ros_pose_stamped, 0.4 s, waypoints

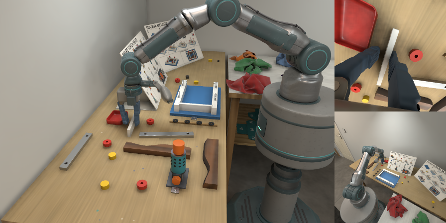R 703 171 19, 0 -1 -100, -100 -4 0, 27. Base. Camera 445 1122 598, 11 -87 -48, -99 -13 0
pose: {position: {x: 0.7034, y: 0.1715, z: 0.0191}, orientation: {x: 0.720, y: -0.694, z: 0.002, w: 0.005}}
gripper: {position: 0.0269}
base: {forward: 0.0000, left: 0.0000, turn_left: 0.000}

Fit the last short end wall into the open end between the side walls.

pose: {position: {x: 0.7050, y: 0.1712, z: 0.0184}, orientation: {x: 0.720, y: -0.694, z: 0.003, w: 0.004}}
gripper: {position: 0.0000}
base: {forward: -0.0001, left: -0.0002, turn_left: 0.000}
